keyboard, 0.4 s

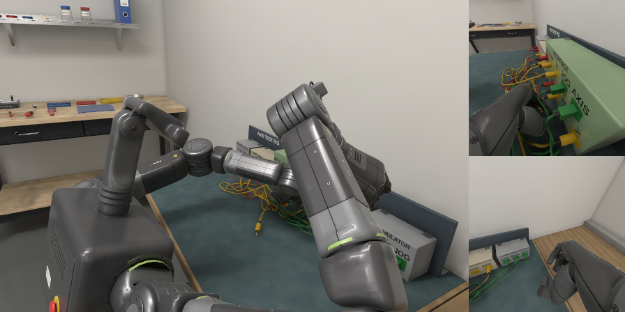R 227 261 498, 15 88 45, 95 1 -31, 13, tips 17 27 106, 18 67 108, 6 44 75, -10 40 67, -21 39 60. L 218 490 889, 49 82 30, 53 0 -85, 0, tips 14 -37 124, 16 -57 126, 7 -44 71, -10 -41 63, -21 -39 57. Base. Camera 531, 1 35 94, 100 -2 0

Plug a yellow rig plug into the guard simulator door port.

R> a1 r1 s1 L> a33 r26 s18 z15 thumb 0 10 0 index -1 -10 -1 middle 0 -1 2 ring 0 1 3
